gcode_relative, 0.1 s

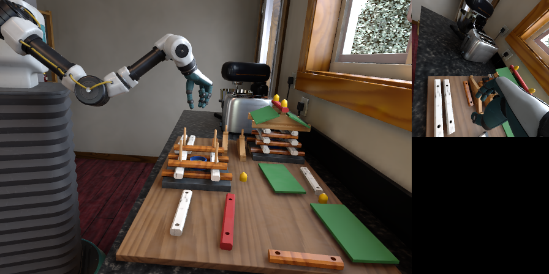R 610 -311 197, 2 1 -100, 91 42 2, 32, tips 15 23 125, 24 70 126, 6 71 126, -10 40 66, -21 39 59. Base. Camera 293 -1262 366, 34 90 -28, 94 -34 6

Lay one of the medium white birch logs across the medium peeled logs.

G91 G1 X0.0 Y0.0 Z0.0 A0.0 B0.0 C0.0 S32.3
M100 (base) 5.3 8.9 -0.7
